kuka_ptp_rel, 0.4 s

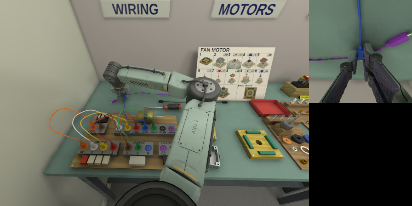R joints 30 99 -89 102 74 -77 68, 809 201 25, 46 7 -89, -13 99 1, 10. Torso joints 619. Base. Camera 238 2 504, 73 2 -69, 2 -100 0

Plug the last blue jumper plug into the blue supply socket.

PTP_REL {A1 -2.23, A2 5.08, A3 4.94, A4 -6.87, A5 10.81, A6 -7.83, A7 -0.82}
GRIP(0.3)
